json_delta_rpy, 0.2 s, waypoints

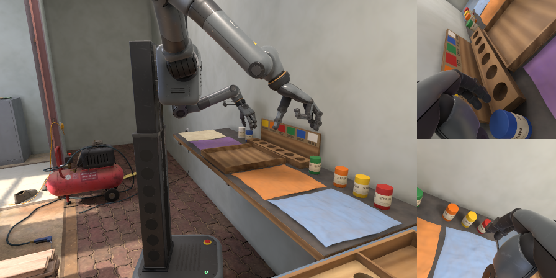R 442 -416 1056, 0 0 -100, 100 0 0, 96, tips 17 -13 122, 29 106 123, 6 107 125, -13 40 67. L 402 347 899, 23 12 -97, -49 87 0, 64, tips 17 -6 124, 27 -86 125, 6 -87 125, -13 -40 67. Base. Camera 190 -1204 1218, -2 97 -25, 100 2 -1

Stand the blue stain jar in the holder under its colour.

{"right": {"position": {"x": -0.1, "y": 0.1, "z": 0.1}, "thumb": {"thumb_x": 0.0, "thumb_y": 0.3, "thumb_z": 0.1}, "ring": {"ring_x": 0.1, "ring_y": 0.0, "ring_z": 0.1}}, "left": {"position": {"x": 2.5, "y": -1.4, "z": -9.6}, "rotation": {"roll": 0.0, "pitch": -0.1, "yaw": 0.6}, "thumb": {"thumb_x": 0.2, "thumb_y": -0.1, "thumb_z": 0.3}, "index": {"index_x": -0.1, "index_y": -0.2, "index_z": 0.0}, "middle": {"middle_x": 0.0, "middle_y": -0.2, "middle_z": 0.5}, "ring": {"ring_x": 0.0, "ring_y": 0.0, "ring_z": 0.1}}, "base": {"forward": -0.2, "left": 0.0, "turn_left": 0.0}}
